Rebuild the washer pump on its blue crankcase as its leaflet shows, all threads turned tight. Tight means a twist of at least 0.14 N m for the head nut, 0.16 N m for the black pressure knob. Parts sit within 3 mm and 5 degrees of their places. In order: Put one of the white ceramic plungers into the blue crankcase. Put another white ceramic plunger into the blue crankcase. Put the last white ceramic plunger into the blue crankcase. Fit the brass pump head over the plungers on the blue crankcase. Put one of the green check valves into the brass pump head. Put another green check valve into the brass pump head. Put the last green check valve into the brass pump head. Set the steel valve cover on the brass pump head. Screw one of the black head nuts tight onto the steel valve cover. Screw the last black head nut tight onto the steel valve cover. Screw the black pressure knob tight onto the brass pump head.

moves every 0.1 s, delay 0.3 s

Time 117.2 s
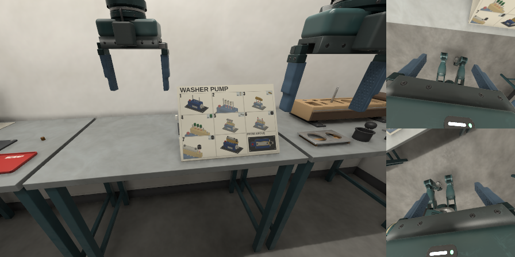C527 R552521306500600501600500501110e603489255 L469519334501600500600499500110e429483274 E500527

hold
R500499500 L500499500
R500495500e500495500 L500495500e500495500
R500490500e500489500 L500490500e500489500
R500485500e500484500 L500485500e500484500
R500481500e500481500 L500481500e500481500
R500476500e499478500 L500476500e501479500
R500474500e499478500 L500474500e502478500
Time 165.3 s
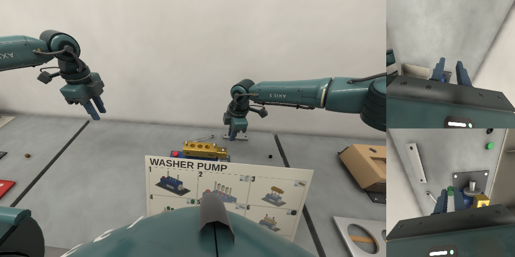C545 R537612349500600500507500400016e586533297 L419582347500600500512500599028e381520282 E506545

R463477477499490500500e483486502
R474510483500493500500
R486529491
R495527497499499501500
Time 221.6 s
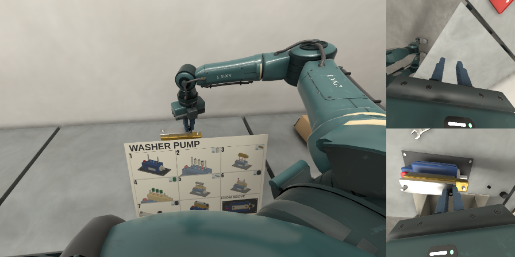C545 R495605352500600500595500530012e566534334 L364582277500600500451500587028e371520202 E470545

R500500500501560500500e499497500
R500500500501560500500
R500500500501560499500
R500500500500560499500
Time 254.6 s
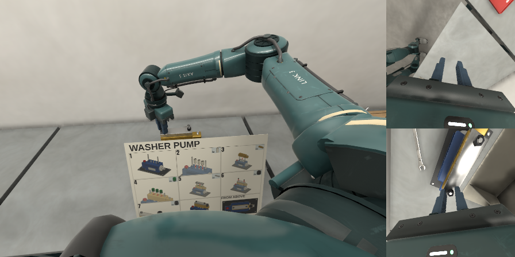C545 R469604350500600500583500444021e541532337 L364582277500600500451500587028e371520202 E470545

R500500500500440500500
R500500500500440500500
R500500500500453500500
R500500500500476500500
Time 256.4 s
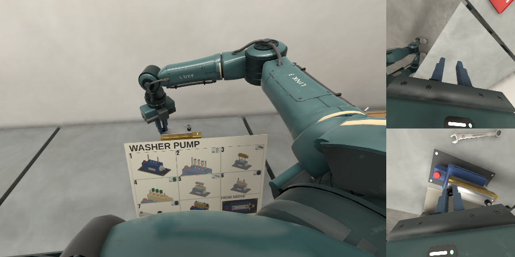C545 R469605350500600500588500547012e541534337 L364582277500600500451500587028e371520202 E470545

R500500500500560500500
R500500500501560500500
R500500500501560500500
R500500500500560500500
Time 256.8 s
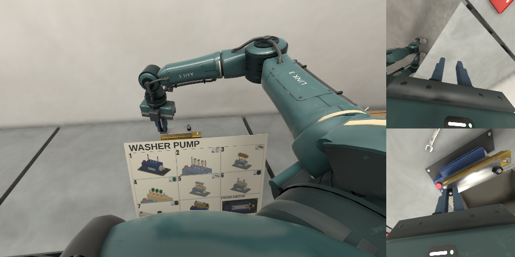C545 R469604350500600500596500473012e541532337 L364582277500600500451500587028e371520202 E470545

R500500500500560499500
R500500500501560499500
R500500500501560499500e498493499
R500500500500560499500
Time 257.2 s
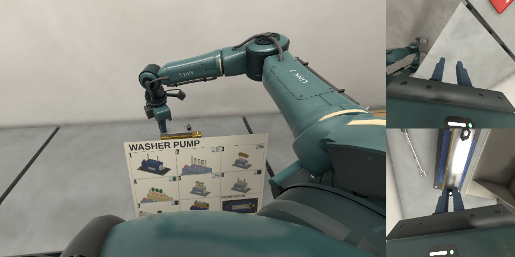C545 R469604350500600500531500405012e541531337 L364581277500600500451500587028e371520202 E470545

R500500500500560499500
R500500500501560499500
R500500500501560499500
R500500500500560499500e497493499
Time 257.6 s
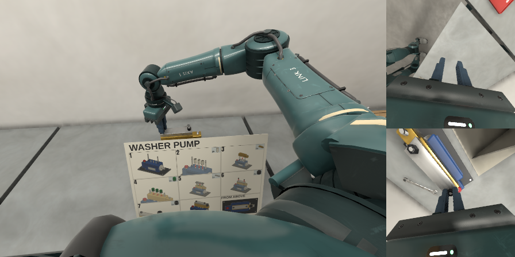C545 R469604350500600500447500415012e541529336 L364582277500600500451500587028e371520202 E470545

R500500500500560500500
R500500500501560499500
R500500500500560499500
R499500500500560500500
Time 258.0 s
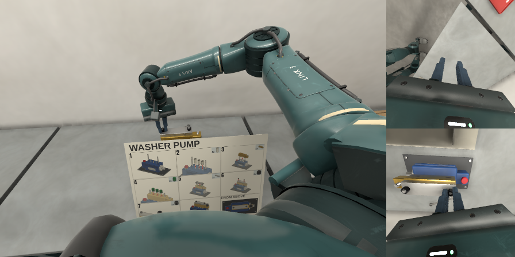C545 R469605350499600500401499486012e540527336 L364582277500600500451500587028e371520202 E470545

R499499500501560499500
R499499500500560499500e496492498
R499499500500560500500
R499499500501547500500
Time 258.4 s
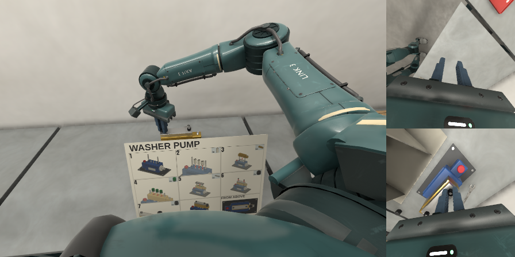C545 R469605350500600500419500558012e539526336 L364582277500600500451500587028e371520202 E470545

R499499500500524500500
R499499500500507500500
hold
hold
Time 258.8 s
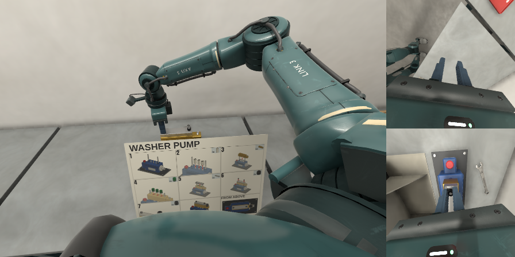C545 R469605350500600500479500598012e538524335 L364582277500600500451500587028e371520202 E470545

R499499500500500500510
R499499500500499500509
hold
hold
R501500500500487500500
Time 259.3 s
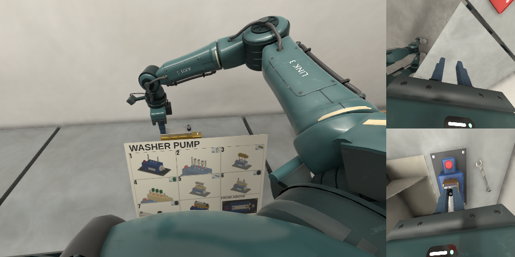C545 R469604350500600500482500598016e538524335 L364582277500600500451500587028e371520202 E470545

R501500500500464500500
R501501500500447500500
R500501500500441500500
R500500500500440500500
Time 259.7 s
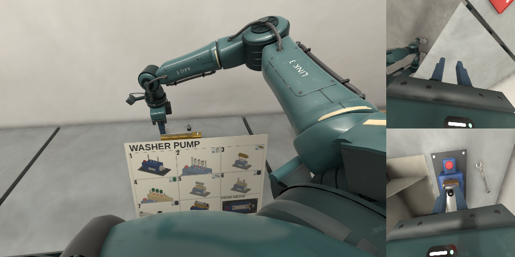C545 R469604350500600500468500595021e538524335 L364582277500600500451500587028e371520202 E470545

R500500500500440500500e501502500
R500501500499440500500
R500500500499440500500
R500500500500440500500
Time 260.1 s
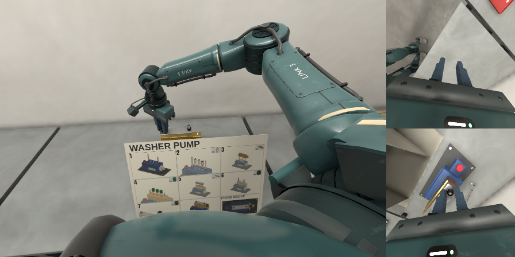C545 R469604350500600500412500548021e539527336 L364582277500600500451500587028e371520202 E470545

R500500500500440500500
R500500500500440500500
R500500500500440500500e500503501
R500500500499440500500
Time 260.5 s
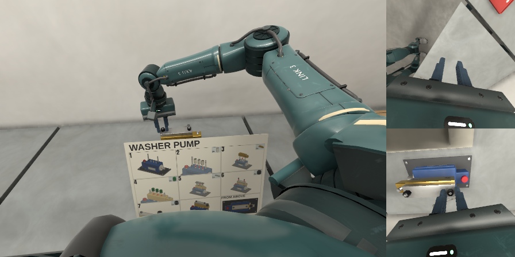C545 R469604350500600500407500464021e540528336 L364581277500600500451500587028e371520202 E470545

R500500500499440500500
R500501500499440500500
R500500500500440501500
R500499500500440501500e501500500
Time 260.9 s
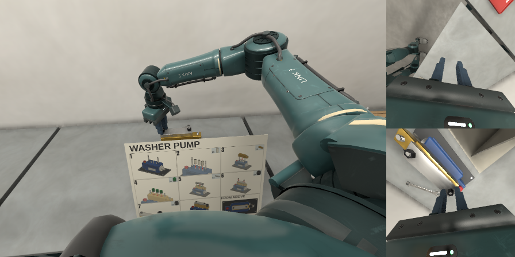C545 R469605350500600500468500405021e540530336 L364582277500600500451500587028e371520202 E470545

R500500500500440500500
R500500500499440500500
R500500500499440500500
R500500500500440500500
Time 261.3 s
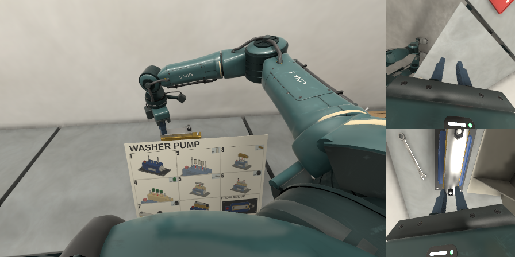C545 R469604350500600500552500414021e541532337 L364582277500600500451500587028e371520202 E470545

R500500500500439500500
R500500500500439500500e500500500
R500500500499440500500
R500500500500453500500
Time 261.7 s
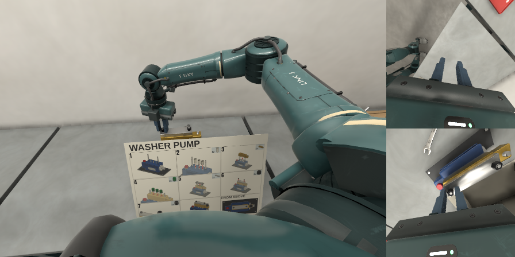C545 R469604350500600500599500484021e541533337 L364582277500600500451500587028e371520202 E470545

R500501500500476500500
hold
hold
hold
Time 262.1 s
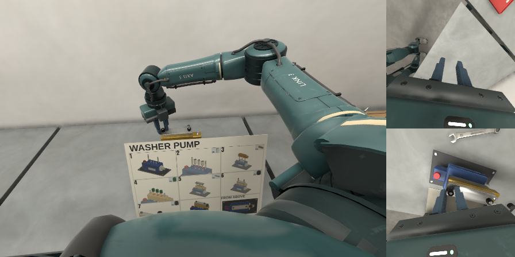C545 R469605350500600500579500561021e541534337 L364582277500600500451500587028e371520202 E470545

hold
hold
hold
R500501500
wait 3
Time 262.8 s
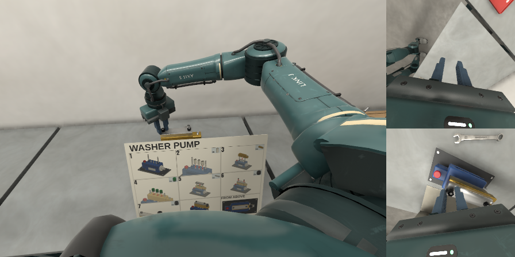C545 R469605350500600500576500566021e541534337 L364582277500600500451500587028e371520202 E470545

R500500500500500500479
hold
hold
hold
R500500499500513500500
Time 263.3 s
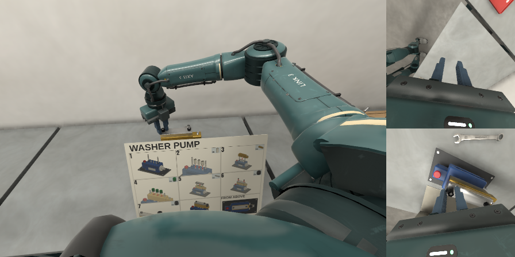C545 R469605350500600500576500566016e541534337 L364582277500600500451500587028e371520202 E470545

R500500499500536500500
R500500499500553500500
R500500499500559500500e498496500
R500499499500560500500
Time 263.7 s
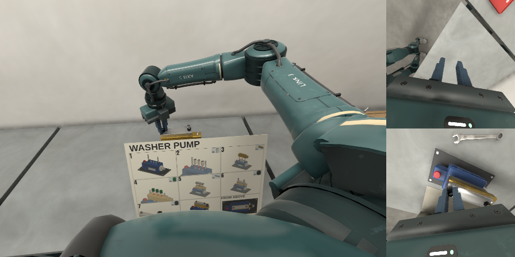C545 R469605350500600500584500555012e541534337 L364582277500600500451500587028e371520202 E470545

R500499499500560500500
R500499499500560500500
R500499499500560500500e499494499
R500499499501560499500
